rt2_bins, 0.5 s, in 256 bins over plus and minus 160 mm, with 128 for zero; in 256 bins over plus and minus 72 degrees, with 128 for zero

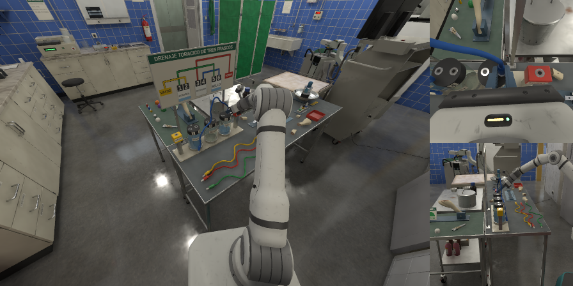R 831 -68 189, 62 43 -65, 56 -83 -1, 14. Base. Camera 6 139 700, 72 -10 -69, -14 -99 0

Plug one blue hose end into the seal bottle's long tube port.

0 121 124 127 128 128 128 190 128 128 128
